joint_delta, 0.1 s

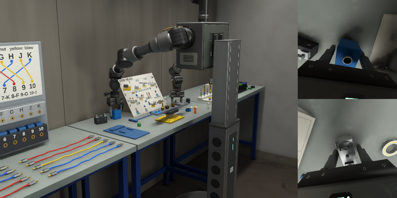R joints 73 34 -124 101 -49 -21 15, 408 -271 24, 0 0 -100, -66 -75 0, 57. L joints 73 10 -116 45 -58 7 -60, 610 215 37, 0 0 -100, -18 -98 0, 73. Torso joints 932. Base. Camera -866 1745 613, 59 -77 -22, -79 -61 -1

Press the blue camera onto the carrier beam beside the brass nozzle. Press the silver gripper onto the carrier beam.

R500499500500499500501460 L500500500500500500500460 B500500500
